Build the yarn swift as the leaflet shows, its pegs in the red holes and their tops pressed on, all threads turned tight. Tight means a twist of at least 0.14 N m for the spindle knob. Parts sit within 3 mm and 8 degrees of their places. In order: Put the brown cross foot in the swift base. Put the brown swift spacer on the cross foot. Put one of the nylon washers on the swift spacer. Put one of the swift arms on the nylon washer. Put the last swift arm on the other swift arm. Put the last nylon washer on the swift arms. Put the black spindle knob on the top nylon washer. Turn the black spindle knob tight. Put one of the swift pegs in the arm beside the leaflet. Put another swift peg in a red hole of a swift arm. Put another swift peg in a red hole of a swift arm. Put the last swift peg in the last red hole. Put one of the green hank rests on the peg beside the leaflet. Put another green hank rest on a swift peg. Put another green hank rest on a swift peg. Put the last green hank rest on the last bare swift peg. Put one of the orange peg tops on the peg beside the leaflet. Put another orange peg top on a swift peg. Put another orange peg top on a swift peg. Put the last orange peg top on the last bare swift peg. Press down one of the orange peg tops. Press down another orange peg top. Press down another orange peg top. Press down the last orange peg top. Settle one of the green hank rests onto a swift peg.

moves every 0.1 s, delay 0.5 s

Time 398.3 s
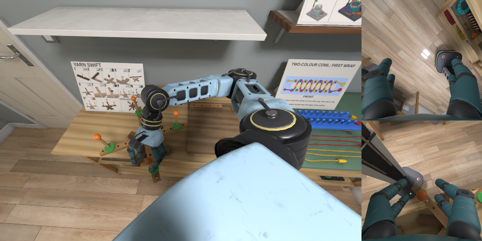C554 R470604284479581446406499535074t519453632i519544632m481545632r481455632e554569340 L343573221500600500574500567112t519566631i519434631m481434631r481566631e391542167 E458555

R509497531508514496500 L540515560501487500500
R507500531509517495500 L540516560501487500500
R505503531510519494500 L539516560501487499500
R504505530510520493500 L539516560501487499500
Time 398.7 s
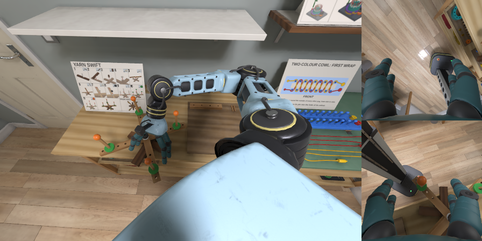C554 R474601293479582447407500537112t519434631i519565631m481566631r481435631e560565339 L354577239500600499565501576112t519566631i519434631m481434631r481566631e388542173 E458555

R503507530510520493500 L539516560501487500500
R502508530510520492500 L539516560501487500500
R502509529509520492500 L539516560501487500500e504499555
R502509529509520491500 L538516560501487500500e508500556
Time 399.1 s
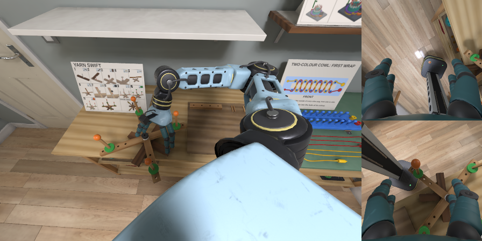C554 R476601304475588459415500553112t519433631i519566631m481566631r481434631e565562338 L366582259500600499553501585112t519566631i519434631m481434631r481566631e385540186 E458555

R501509529508520491500 L538520558501487500500e512501556
R501509530508520490500 L539525555501487500500
R502510529507520490500 L539533550502487500500
R503512528507520490500 L538542542502487501500
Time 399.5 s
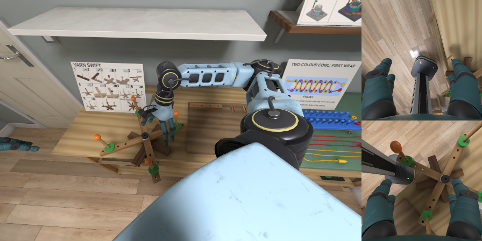C555 R477604316476594477432501574112t519433631i519566631m481566631r481434631e566561337 L381589282500600499538501593112t519566631i519434631m481434631r481566631e384539203 E458555

R506515525506520489500 L536550533502488501500
R509518521506520489500 L533556523501488500500
R512521517505519489500 L527553514501490500500
R515524513504517490500 L521545506
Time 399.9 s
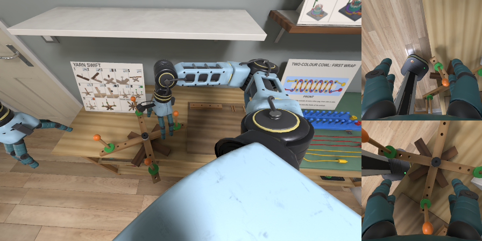C555 R477607325482598488449501586112t519433631i519566631m481566631r481434631e563561338 L392596298500600499525501597112t519566631i519434631m481434631r481566631e389540222 E458555

R517524509502514492500 L518533501
R518522505502509495500 L521520498
R519517504 L524510497
R522511503 L525505496
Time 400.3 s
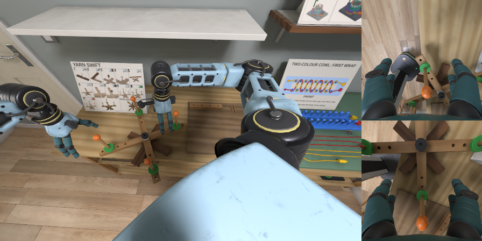C555 R480613333493600497470501595112t519433631i519566631m481566631r481434631e560562339 L403613307500600499512501599112t519566631i519434631m481434631r481566631e394548232 E458555

R524507503 L520503497
R523504503500500500500
R518502502 L505501498
R511501500
